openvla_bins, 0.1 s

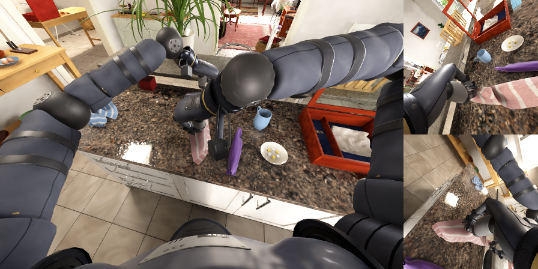R -23 -17 388, 9 34 93, -96 -21 17, 0, tips 15 37 125, 25 49 125, 7 50 127, -10 43 56, -22 42 51. L 31 -167 536, 8 51 86, -95 29 -9, 0, tips 14 -35 125, 23 -47 125, 7 -49 126, -10 -43 56, -22 -42 51. Base. Head -6 52. Camera 547, 0 -62 -78

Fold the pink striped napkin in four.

123 130 132 128 127 128 0 128 128 128 128 128 128 128 128 128 128 128 128 128 128 128 124 129 132 128 127 127 0 128 128 128 128 128 128 128 128 128 128 128 128 128 128 128 128 128 128 128 128
